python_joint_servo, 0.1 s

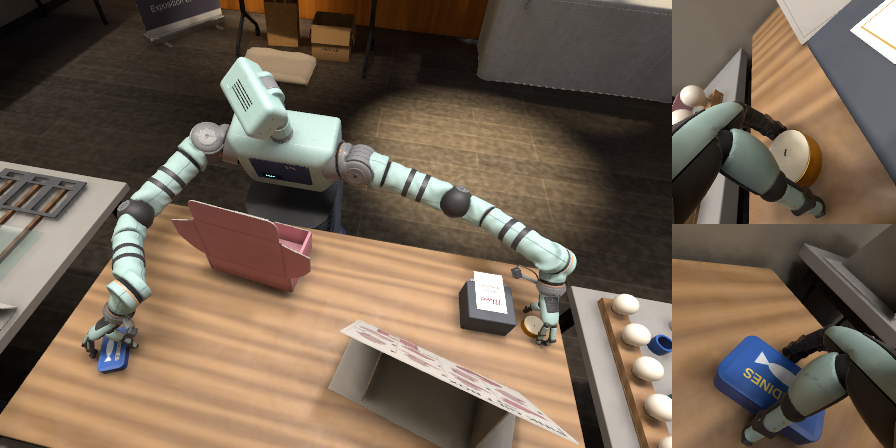R joints 86 45 -42 71 71 -121 142, 745 -268 794, 21 10 -97, 41 -91 0, 81, tips 13 -8 104, 18 86 105, 4 86 105. L joints 25 85 19 37 111 -78 -12, 463 782 793, 0 0 -100, -96 -29 0, 76, tips 13 6 104, 17 -82 106, 4 -84 105. Torso joints 81. Base. Camera 943 298 1689, -62 -9 -78, -19 98 4
right.servo_j([1.493, 0.780, -0.736, 1.241, 1.235, -2.112, 2.471])
right.gripper.move(0.081)
right.move_thumb(0.013, -0.008, 0.104)
right.move_index(0.018, 0.086, 0.105)
right.move_middle(0.004, 0.086, 0.105)
left.servo_j([0.433, 1.487, 0.328, 0.651, 1.941, -1.357, -0.207])
left.gripper.move(0.076)
left.move_thumb(0.013, 0.006, 0.104)
left.move_index(0.017, -0.082, 0.106)
left.move_middle(0.004, -0.084, 0.105)
torso.move(0.081)
base.move(0.000, 0.000, 0.000)

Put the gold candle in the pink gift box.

right.servo_j([1.493, 0.779, -0.735, 1.237, 1.236, -2.108, 2.469])
right.gripper.move(0.062)
right.move_thumb(0.013, 0.004, 0.104)
right.move_index(0.018, 0.074, 0.105)
right.move_middle(0.003, 0.074, 0.105)
left.servo_j([0.435, 1.488, 0.327, 0.650, 1.941, -1.357, -0.206])
left.gripper.move(0.060)
left.move_thumb(0.013, -0.006, 0.104)
left.move_index(0.017, -0.076, 0.105)
left.move_middle(0.004, -0.073, 0.105)
